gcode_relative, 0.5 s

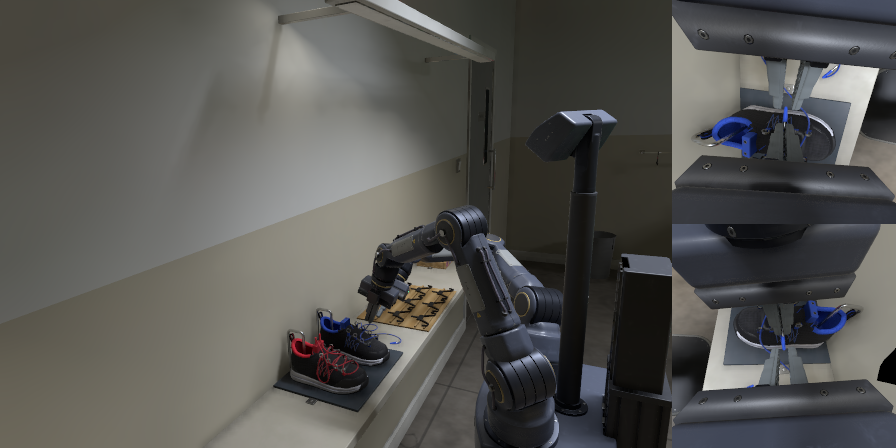R 522 -89 120, 25 68 -69, 94 0 35, 12. L 522 -40 121, 34 -4 -94, -94 0 -34, 2. Base. Camera -37 1133 719, 48 -85 -23, -87 -48 -4

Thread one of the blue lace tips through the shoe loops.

T1 G91 G1 X4.0 Y8.7 Z-10.1 A0.8 B0.1 C0.3 S12.0
T2 G91 G1 X0.0 Y0.0 Z0.0 A0.0 B0.0 C0.0 S0.1
